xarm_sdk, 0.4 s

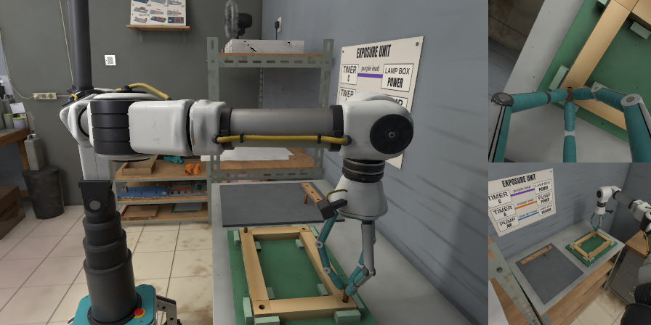R 520 -678 943, 0 0 -100, 16 99 0, 6, tips 0 -9 199, 8 5 199, -8 5 199. Base. Camera 229 -1053 1307, 25 92 -30, 96 -26 1
arm.set_servo_cartesian([520.4, -678.4, 943.0, -179.8, 0.0, 170.6])
arm.set_gripper_position(27)
arm.move_thumb(0.0, -9.4, 198.9)
arm.move_index(7.8, 4.7, 199.0)
arm.move_middle(-7.8, 4.6, 199.1)
base.move(0.0, 0.0, 0.0)

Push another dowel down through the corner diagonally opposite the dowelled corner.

arm.set_servo_cartesian([520.3, -678.5, 931.4, -179.9, 0.0, 170.6])
arm.set_gripper_position(0)
arm.move_thumb(0.0, -3.1, 196.7)
arm.move_index(-1.4, -0.8, 195.3)
arm.move_middle(1.4, -0.8, 195.4)
base.move(0.0, -0.1, 0.0)
